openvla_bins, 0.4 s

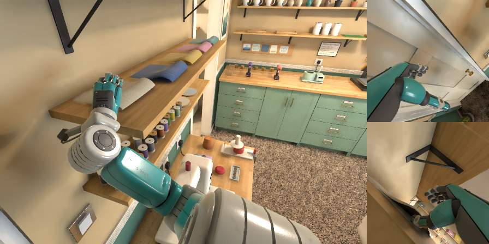R -160 -62 411, -9 -19 98, -3 -98 -19, 41, tips 10 5 82, 14 56 83, 3 56 83, -8 57 80, -18 58 72. L -255 25 65, 0 84 54, 94 18 -28, 63, tips 10 8 81, 14 -69 82, 3 -70 83, -8 -70 80, -19 -69 68. Head -70 33. Camera 1766, 0 -84 -54

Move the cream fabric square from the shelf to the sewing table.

113 121 138 128 128 128 165 128 128 128 128 128 128 128 128 128 128 128 128 128 128 128 128 128 128 128 128 128 255 128 128 128 128 128 128 128 128 128 128 128 128 128 128 128 128 128
